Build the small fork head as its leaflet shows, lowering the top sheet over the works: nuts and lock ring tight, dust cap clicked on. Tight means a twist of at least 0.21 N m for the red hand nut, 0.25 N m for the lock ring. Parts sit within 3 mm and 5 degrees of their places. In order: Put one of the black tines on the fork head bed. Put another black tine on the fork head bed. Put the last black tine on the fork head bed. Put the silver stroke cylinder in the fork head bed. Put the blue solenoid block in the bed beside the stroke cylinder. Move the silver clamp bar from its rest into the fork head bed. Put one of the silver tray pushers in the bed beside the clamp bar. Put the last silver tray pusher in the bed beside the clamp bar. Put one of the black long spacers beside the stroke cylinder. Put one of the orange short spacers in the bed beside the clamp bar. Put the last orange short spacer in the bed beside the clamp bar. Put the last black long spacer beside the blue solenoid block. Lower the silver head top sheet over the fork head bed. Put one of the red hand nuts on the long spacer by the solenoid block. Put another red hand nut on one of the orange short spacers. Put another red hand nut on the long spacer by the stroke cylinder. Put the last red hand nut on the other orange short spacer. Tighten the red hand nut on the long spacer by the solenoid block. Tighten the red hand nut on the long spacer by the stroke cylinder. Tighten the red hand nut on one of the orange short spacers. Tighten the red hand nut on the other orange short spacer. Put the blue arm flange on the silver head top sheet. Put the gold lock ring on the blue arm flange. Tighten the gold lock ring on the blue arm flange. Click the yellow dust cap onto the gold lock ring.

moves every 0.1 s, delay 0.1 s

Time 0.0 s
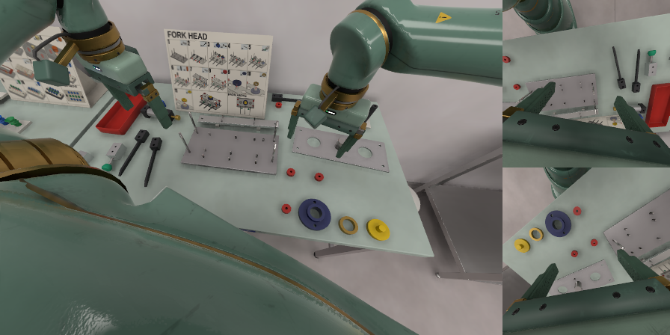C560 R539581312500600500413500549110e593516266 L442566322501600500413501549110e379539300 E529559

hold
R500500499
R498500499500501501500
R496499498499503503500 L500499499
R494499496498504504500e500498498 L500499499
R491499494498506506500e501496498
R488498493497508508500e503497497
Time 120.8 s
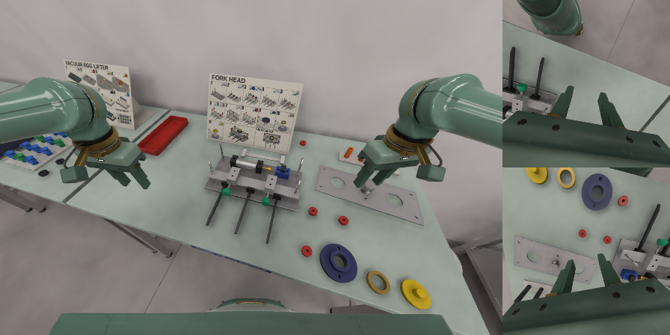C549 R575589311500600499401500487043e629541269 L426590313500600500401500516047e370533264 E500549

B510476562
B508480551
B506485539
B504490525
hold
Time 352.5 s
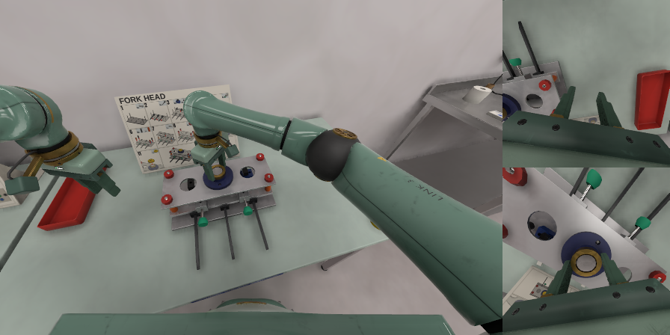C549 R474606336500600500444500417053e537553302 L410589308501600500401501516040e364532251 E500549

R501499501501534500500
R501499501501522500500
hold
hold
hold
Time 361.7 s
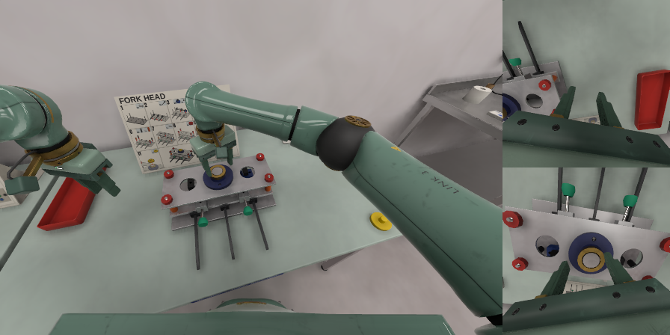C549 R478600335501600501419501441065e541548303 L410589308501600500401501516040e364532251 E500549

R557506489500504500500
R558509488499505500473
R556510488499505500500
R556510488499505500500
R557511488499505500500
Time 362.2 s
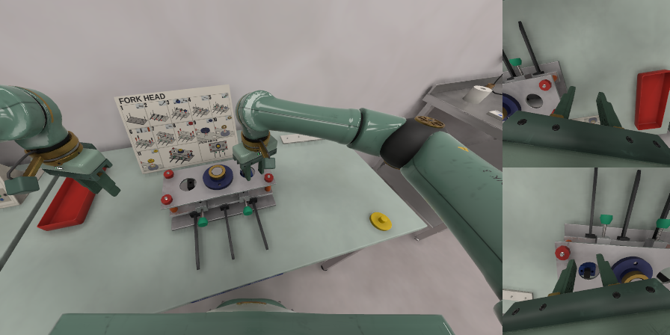C549 R509604329500600502414501449038e577550304 L410589308501600500401501516040e364532251 E500549

R557511488499505499500e552509482
R557511488499504499500
R556511489499504500500
R557511489499505500500
R557511488499505499500
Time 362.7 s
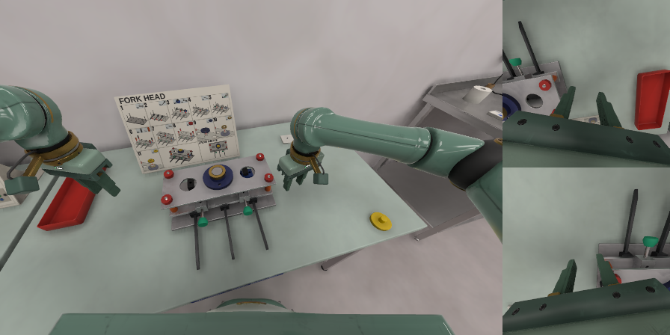C549 R536609323500600501410500456038e599553294 L410589308501600500401501516040e364532251 E500549

R557510488499505499500
R556510488499504500500
R556510489500504500500
R556510488500505499500
R556510489500505499500
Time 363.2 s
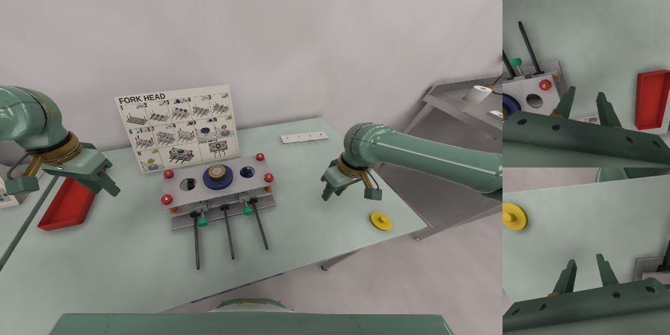C549 R569615316500600501407500464038e624553270 L410589308501600500401501516040e364532251 E500549

R556510489499504500500
R556510488499505500500
R556510488500505500500
R555511489500504499500
R551512490500504499500
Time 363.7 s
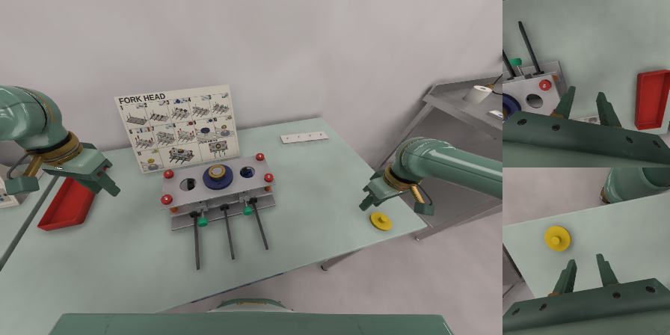C549 R598620310500600500404500472038e635549250 L410589308501600500401501516040e364532251 E500549

R540513492500503500500
R526513494500502500500
R513508497
hold
hold
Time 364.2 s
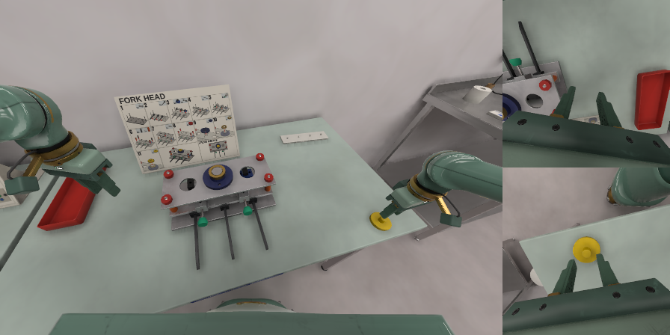C549 R610625307500600500403500475038e636547244 L410589308501600500401500516040e364532251 E500549

hold
R499508498
R498516497
R499520498
R500519499
R500515499
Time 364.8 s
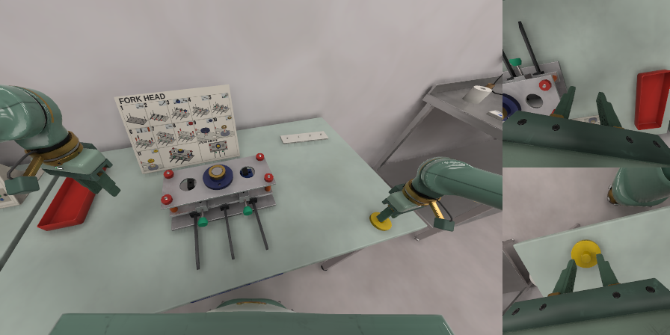C549 R610631307500600500403500475038e636549245 L410589308501600500401500516040e364532251 E500549

R500510500
hold
hold
hold
R500500499500500499462
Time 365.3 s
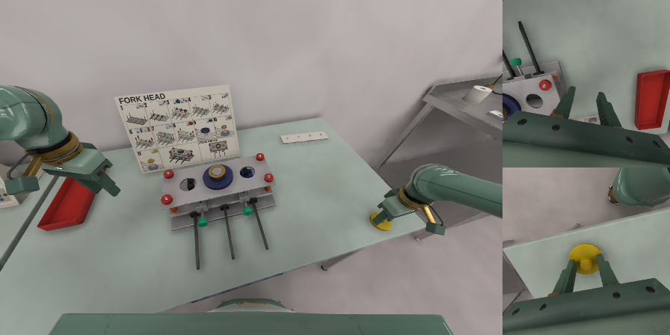C549 R610636307500600500403500475038e635551246 L410589308501600500401500516040e364532251 E500549

hold
hold
hold
R500493500
R500482500
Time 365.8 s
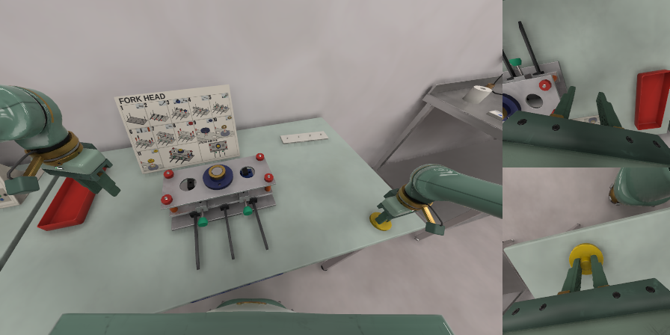C549 R610635306501600500403501475018e635551246 L410589308500600500401500516040e364532251 E500549

R500474500
R500473499
R500481499
R500491500
R500498500
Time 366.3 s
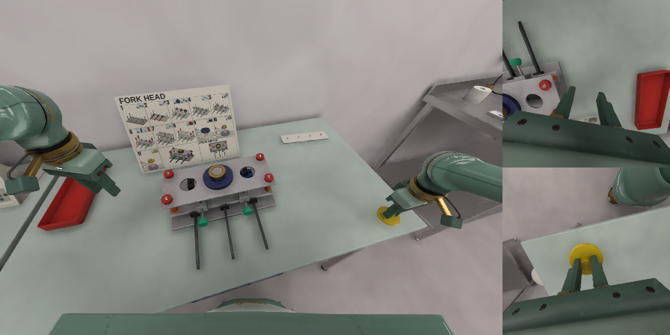C549 R610624306501600500403501475018e636547244 L410589308501600500401500516040e364532251 E500549

hold
hold
R499485500
R496469501
R489457502
R480453504
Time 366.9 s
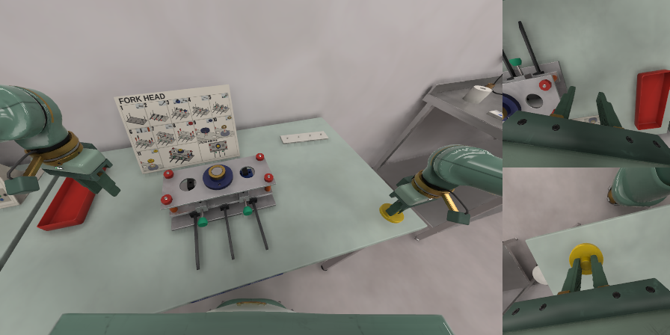C549 R609616307501600500403501475018e637545243 L410589308500600500401500516040e364532251 E500549

R468457507500500501500
R458466509
R451478511
R446487512
R444494512500500500500e480505545
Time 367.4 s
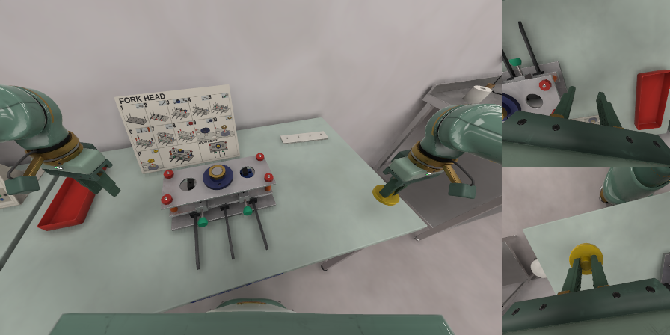C549 R589598311500600501403500475018e632546257 L410589308500600500401500516040e364532251 E500549

R444498512e477502545
R445499512e473503544
R444499512
R444499512
R444500512
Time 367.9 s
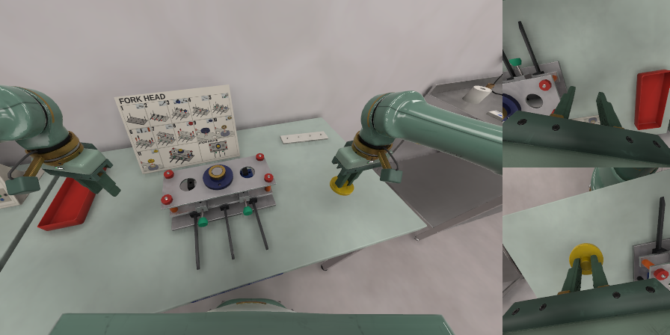C549 R559598318501600500403501475018e617548281 L410589308500600500401500516040e364532251 E500549

R445499512
R444499512
R444499511e453502530
R444499512e452503526
R445499512e451502522
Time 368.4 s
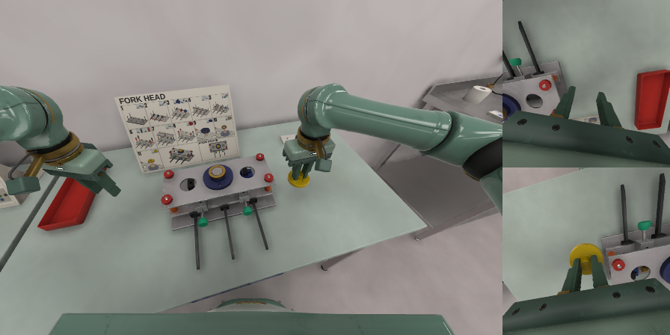C549 R530597325501600500403501475018e593548299 L410589308500600500401500516040e364532251 E500549

R445499512
R445500512
R445500512
R445499512
R445499512
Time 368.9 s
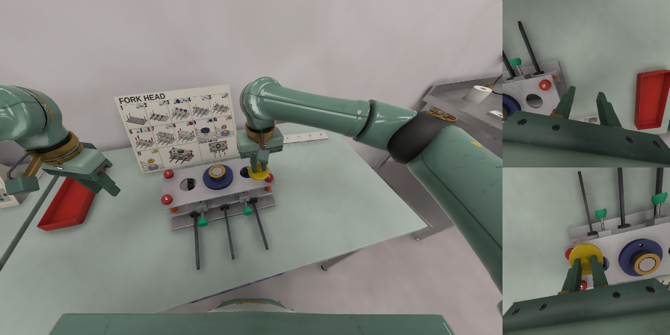C549 R501597332501600500403501475018e564546306 L410589308500600500401500516040e364532251 E500549

R446499512501500502500e443503497
R449500511
R459500509
R472500507
R486499504
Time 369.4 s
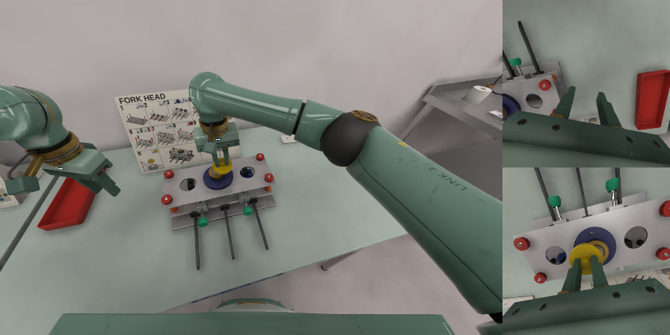C549 R475597338500600500403500476018e537546303 L410589308500600500401500516040e365532251 E500549

R496500502
hold
R501500500
hold
hold
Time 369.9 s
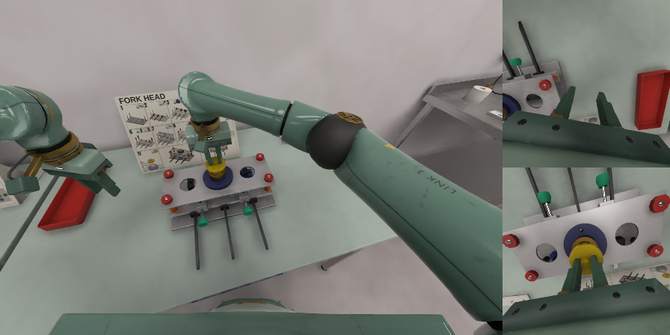C549 R473597338499600501403500475018e536546302 L410589308501600500401501516040e364532251 E500549

R502502496499500499500
R503504493
R502506492
R501506494499499500500
R501504497
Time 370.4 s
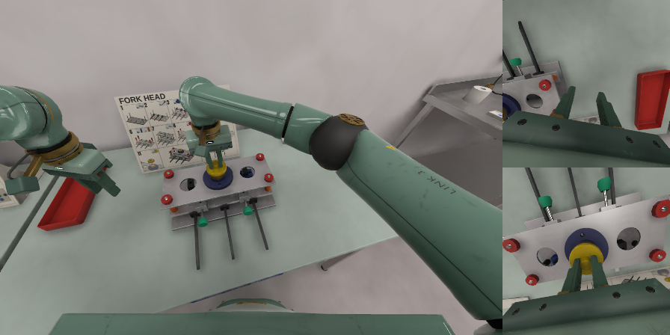C549 R474600336500600500403500475018e537548303 L410589308501600500401501516040e364532251 E500549

hold
R500500499
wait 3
R500501500
R500503500
R500504500
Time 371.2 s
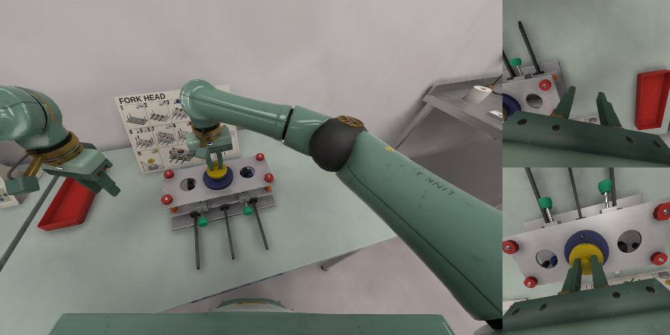C549 R474601336500600499403500475018e537548302 L410589308501600500401501516040e364532251 E500549

R500503500
hold
R501500499
R501500499
hold
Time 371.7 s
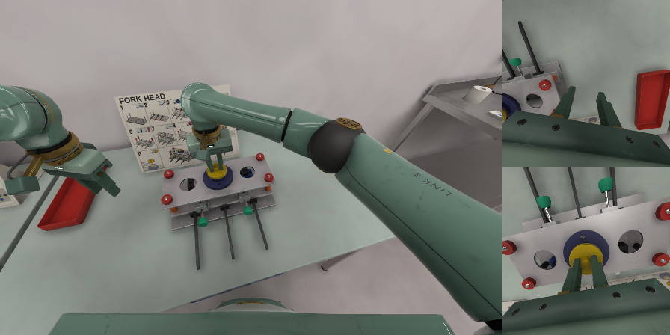C549 R474602336500600499403500475018e537549302 L410589308501600500401501516040e364532251 E500549

hold
hold
R500502500
R500505499
R501507499
R501509499
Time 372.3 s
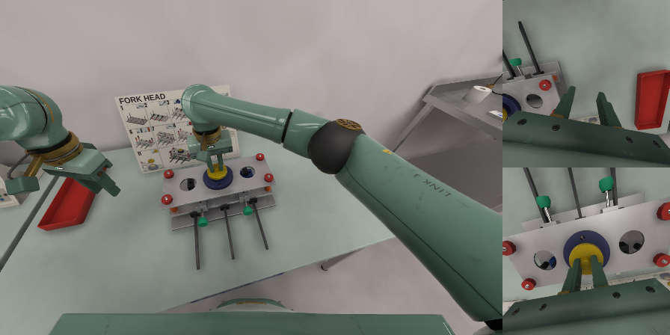C549 R474603336500600500403500474018e537549303 L410589308501600500401500516040e364532252 E500549

hold
hold
R501503499
R501499499
R501498499
hold
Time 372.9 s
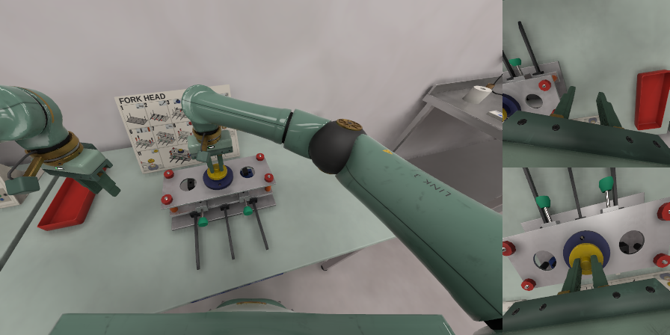C549 R474602335500600500403500474018e538549302 L410589308501600500401501516040e364532251 E500549

hold
hold
R501498499500500500514
R501498499500500500513
hold
hold
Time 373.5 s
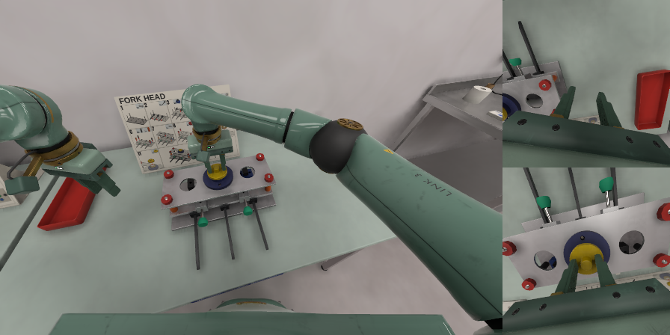C549 R474602335500600500403500474031e538549303 L410589308501600500401501516040e364532251 E500549

R500498500
R501487499
R506475498
R521471496500501500500
R536475492500502500500
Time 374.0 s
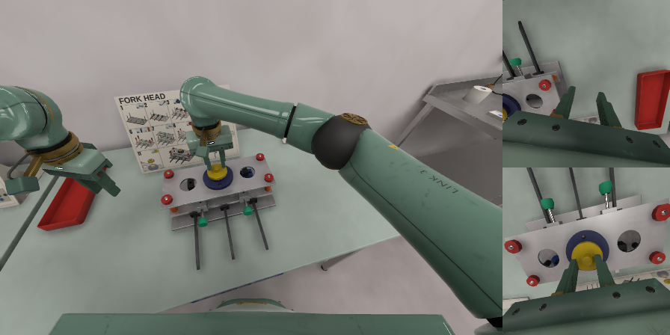C549 R476595335500600500403500475031e543544304 L410589308501600500401501516040e364532251 E500549

R547483490
R551490489499501500500
R553496488499502499500
R552498488499502499500e552500496
R552499488499502499500e552502492
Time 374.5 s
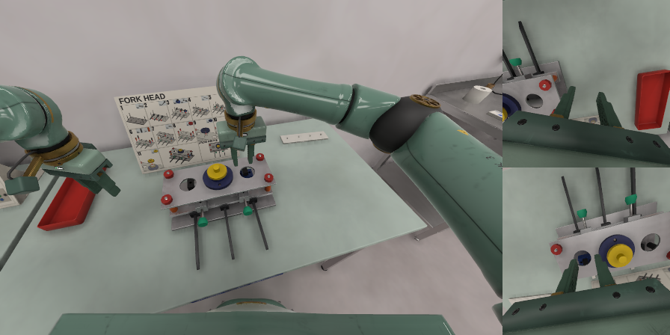C549 R498589330500600501403500477031e565541306 L410589308501600500401501516040e364532251 E500549

R553500488e550501489
R553500488499502499500e548500486
R553500488
R552500488499502500500
R552500488
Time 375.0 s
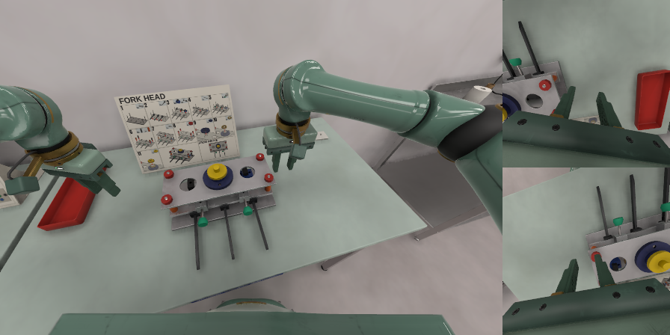C549 R528589323500600500402500481031e597542297 L410589308501600500401501516040e364532251 E500549

R553500488499502499500
R553500488e541503469
R553500488499502499500
R552500488
R551500488500501500500
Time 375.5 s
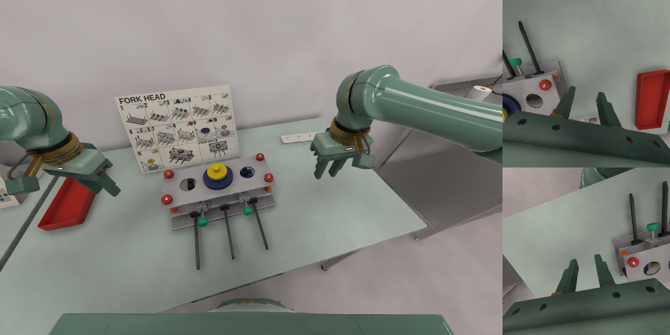C549 R555589317500600500401500484031e619542280 L410589308501600500401501516040e364532251 E500549

R548500489500501500500
R538500491
R527501494499501499500
R514500497
R505500499
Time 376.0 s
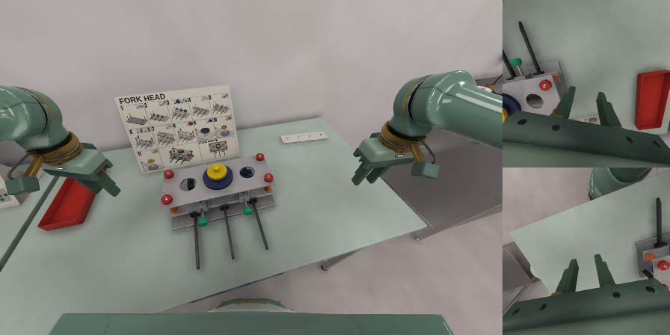C549 R575589312500600500401500486031e629542266 L410589308501600500401501516040e364532251 E500549

hold
hold
hold
hold
hold
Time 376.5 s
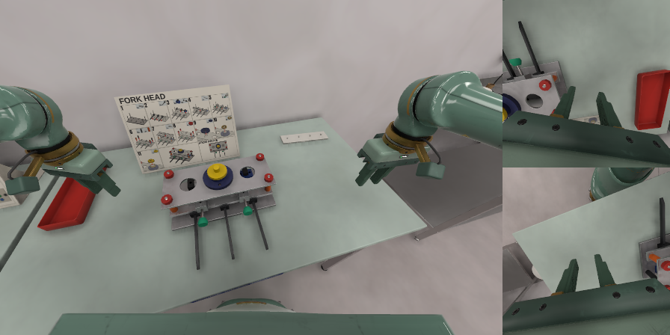C549 R575589312500600499401500486031e629542265 L410589308501600500401500516040e364532251 E500549

hold
hold
hold
hold
hold
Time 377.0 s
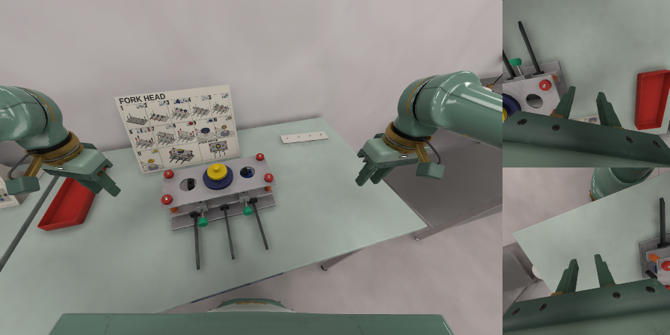C549 R575589312500600499401500486031e629542265 L410589308501600500401500516040e364532251 E500549

done
